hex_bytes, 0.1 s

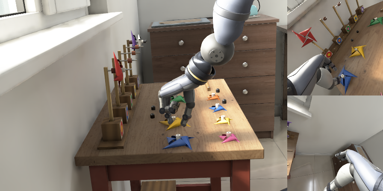R 377 -26 1610, 0 100 0, -76 0 65, 96, tips 15 -12 123, 21 106 124, 4 106 125, -13 107 122, -28 104 102. L 58 326 847, -6 100 3, 85 7 -52, 11, tips 15 -29 124, 15 -65 126, 6 -44 74, -10 -40 66, -22 -39 60. Base. Camera 393, -2 29 96, 100 8 0

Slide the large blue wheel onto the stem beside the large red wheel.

8008008008008008000008008008008008008008008008008008008008008008008008088627FB80F80CE32800800800800800800800800800800800800800800800800800800
